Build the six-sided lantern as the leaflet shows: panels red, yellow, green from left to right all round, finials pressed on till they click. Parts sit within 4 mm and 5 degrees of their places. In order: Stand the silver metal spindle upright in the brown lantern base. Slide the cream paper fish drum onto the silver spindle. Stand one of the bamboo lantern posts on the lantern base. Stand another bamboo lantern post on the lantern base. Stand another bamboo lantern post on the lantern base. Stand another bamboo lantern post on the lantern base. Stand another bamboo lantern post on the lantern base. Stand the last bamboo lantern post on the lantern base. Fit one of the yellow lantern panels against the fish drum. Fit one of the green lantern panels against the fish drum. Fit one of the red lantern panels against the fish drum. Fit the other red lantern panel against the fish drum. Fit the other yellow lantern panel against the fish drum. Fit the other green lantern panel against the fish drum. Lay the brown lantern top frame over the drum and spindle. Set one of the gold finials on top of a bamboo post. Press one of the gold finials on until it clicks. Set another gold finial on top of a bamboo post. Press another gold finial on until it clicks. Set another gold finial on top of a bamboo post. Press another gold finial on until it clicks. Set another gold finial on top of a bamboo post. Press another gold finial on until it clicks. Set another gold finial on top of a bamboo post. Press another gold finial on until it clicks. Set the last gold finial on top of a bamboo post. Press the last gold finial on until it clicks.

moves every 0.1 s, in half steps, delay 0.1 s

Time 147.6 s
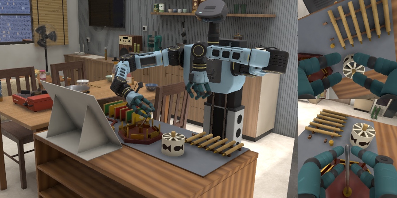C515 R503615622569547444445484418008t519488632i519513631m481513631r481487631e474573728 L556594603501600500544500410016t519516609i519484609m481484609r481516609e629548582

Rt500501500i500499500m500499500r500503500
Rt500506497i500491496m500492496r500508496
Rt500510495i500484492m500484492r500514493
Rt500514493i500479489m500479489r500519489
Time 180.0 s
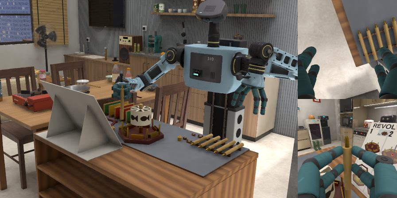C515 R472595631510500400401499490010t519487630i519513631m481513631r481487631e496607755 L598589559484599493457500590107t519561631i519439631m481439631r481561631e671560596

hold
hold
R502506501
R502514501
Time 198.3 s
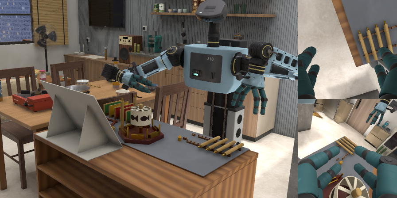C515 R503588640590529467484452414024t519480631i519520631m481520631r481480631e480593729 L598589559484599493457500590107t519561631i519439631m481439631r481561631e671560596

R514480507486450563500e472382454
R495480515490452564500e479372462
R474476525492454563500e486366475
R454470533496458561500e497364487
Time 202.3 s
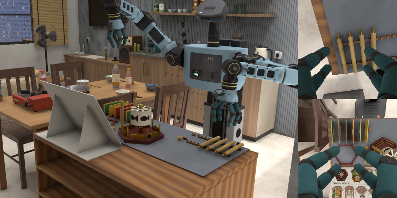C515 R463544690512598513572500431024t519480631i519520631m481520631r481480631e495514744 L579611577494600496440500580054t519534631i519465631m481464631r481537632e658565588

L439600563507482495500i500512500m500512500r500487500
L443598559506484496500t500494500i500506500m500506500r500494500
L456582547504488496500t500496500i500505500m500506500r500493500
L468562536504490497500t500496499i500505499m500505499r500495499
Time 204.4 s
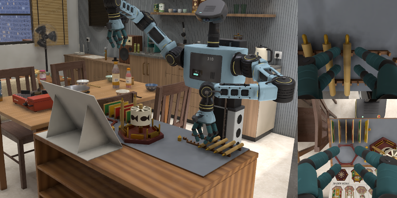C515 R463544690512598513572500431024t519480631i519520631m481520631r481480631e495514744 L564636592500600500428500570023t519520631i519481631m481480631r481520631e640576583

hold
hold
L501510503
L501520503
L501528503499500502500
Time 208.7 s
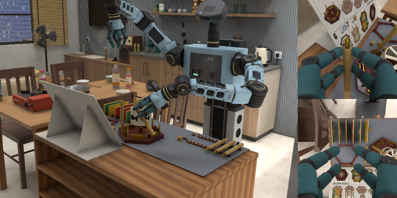C515 R462544690512598513572500431024t519480631i519520631m481520631r481480631e495514745 L491603590419555523523493597010t519513630i519487631m481487631r481513631e611583585

L462472539507532535500
L468474540509532536500
L475478541511532535500
L480482539514532534500
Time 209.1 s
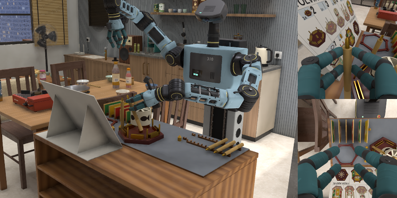C515 R462544690512598513572500431024t519480631i519520631m481520631r481480631e495514745 L484597597417537541543496590010t519513630i519487631m481487631r481513631e604589590

L485484537516532535500
L492488534517530533500
L496492529518526531500
L501496525517524529500
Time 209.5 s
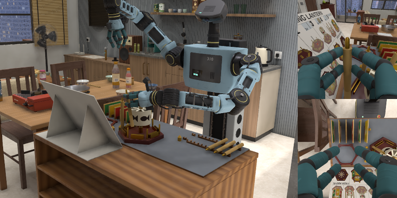C515 R462544690512598513572500431024t519480631i519520631m481520631r481480631e495514745 L480594603421517559560498580010t519513630i519487631m481487631r481513631e596594597

L503508520512518520500
L504516513509512513500
hold
hold
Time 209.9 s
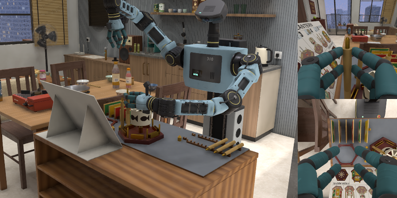C515 R462544690512598513572500431024t519480631i519520631m481520631r481480631e495514745 L480595607428501569569500573010t519513630i519487631m481487631r481514631e590596602

L504502500
hold
hold
hold
hold
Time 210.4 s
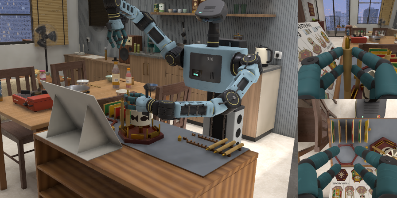C515 R462544690512598513572500431024t519480631i519520631m481520631r481480631e495514745 L480596607428500569569500572010t519513630i519487631m481487631r481514631e589596602

hold
L504498500
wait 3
L503496499498500499500
hold
L502498501
L502506501
L504514502
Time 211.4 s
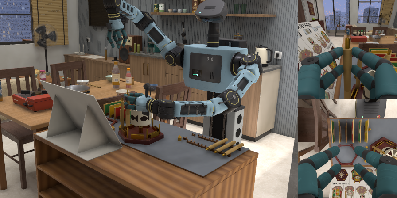C515 R462544690512598513572500431024t519480631i519520631m481520631r481480631e495514745 L480596607428501569569500572010t519513630i519487631m481487631r481514631e589596602

L504522502
L504530500
L504542500
L504554500
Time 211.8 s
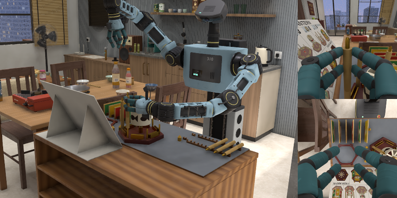C515 R462544690512598513572500431024t519480631i519520631m481520631r481480631e495514745 L480599607428501570570500572010t519513630i519487631m481487631r481513631e589596603

L504556502
L504548502
L504530502
hold
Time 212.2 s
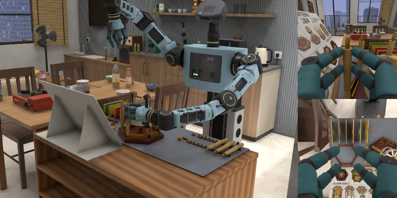C515 R462544690512598513572500431024t519480631i519520631m481520631r481480631e495514745 L480608607428500570570500572010t519513630i519487631m481487631r481514631e587597606

hold
L504500500
hold
Lt500489496r500481491
Lt500494498i500510496m500509496r500490496
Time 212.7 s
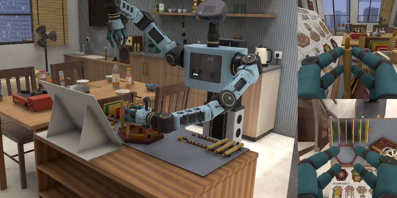C515 R462544690512598513572500431024t519480631i519520631m481520631r481480631e495514745 L480610607428501570570500572010t519513631i519487631m481487631r481514631e586597606

L504500500t500500499i500499500m500499500r500499500
L504502500t500502500i500498500m500498500r500502500
Lt500504500i500496500m500496500r500504500
Lt500504500i500496500m500496500r500504500
hold
L512494495t500502500m500497500r500502500
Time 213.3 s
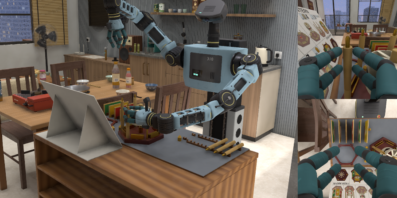C515 R462544690512598513572500431024t519480631i519520631m481520631r481480631e495514745 L480611607428501569569500572018t519517631i519483631m481483631r481517631e586597607

L524488483r500502500
L536484473499496497500t500501501i500499500e539508472
L541484467498492495500e553512466
L540492471496488487500t500501500e565516465
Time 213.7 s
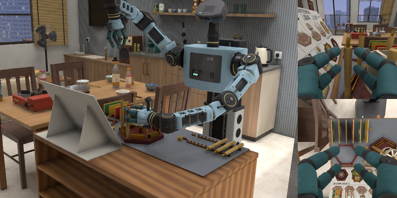C515 R462544690512598513572500431024t519480631i519520631m481520631r481480631e495514745 L483609605428501569569500572022t519519631i519481631m481480631r481520631e589598604

L532502481496482478500
L528510489494476472500
L526514493494472468500
L530516493494470468500
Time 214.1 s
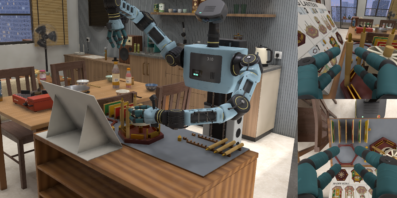C515 R462544690512598513572500431024t519480631i519520631m481520631r481480631e495514745 L488610600422512561561495579023t519520631i519480631m481480631r481520631e601601599

L536518491494470468500
L541518490494470468500
L546518490492470467500
L550516490493470465500
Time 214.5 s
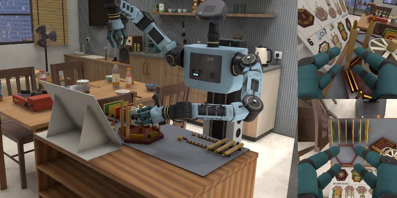C515 R462544690512598513572500431024t519480631i519520631m481520631r481480631e495514744 L493613598416530546544488589024t519520631i519480631m481480631r481520631e613600593

L556516488493470465500
L560516488495470466500
L567514487495470466500
L572512487493470465500
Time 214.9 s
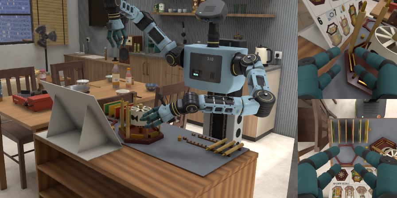C515 R463544690512598513572500431024t519480631i519520631m481520631r481480631e495514744 L501617596418549529525485596024t519520631i519480631m481480631r481520631e623592587

L576510487493470465500
L580510489493470465500e541462490
L583508491493470465500e540462491
L589506492494470463500
